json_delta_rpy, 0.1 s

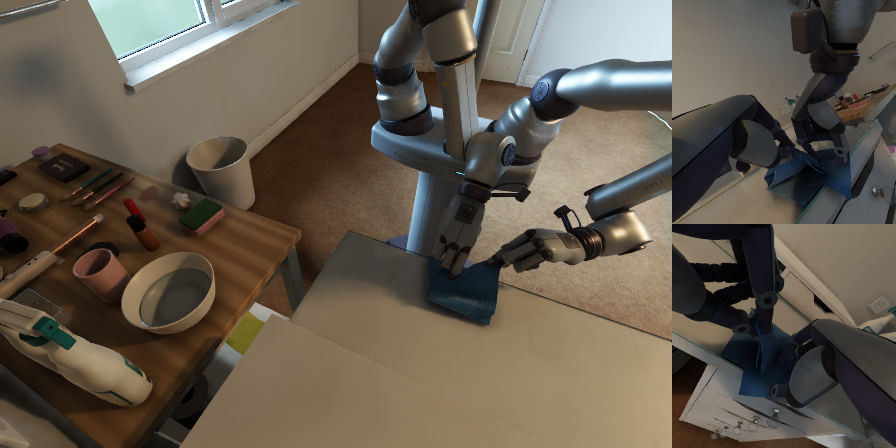R 437 151 760, 13 -4 -99, 99 4 13, 14, tips 17 26 137, 25 76 138, 6 37 98, -11 31 88. L 435 226 810, 49 -62 -62, -55 34 -77, 0, tips 16 -43 138, 23 -55 138, 6 -36 91, -11 -28 70. Camera 924 191 1358, -56 -40 -73, -54 84 -5

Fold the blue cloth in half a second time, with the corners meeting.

{"right": {"position": {"x": -1.0, "y": -0.8, "z": -1.2}, "rotation": {"roll": -0.3, "pitch": 0.5, "yaw": 0.0}, "grip": 0.08, "thumb": {"thumb_x": 0.1, "thumb_y": 4.9, "thumb_z": 0.0}, "index": {"index_x": -0.1, "index_y": -5.0, "index_z": 0.0}}}
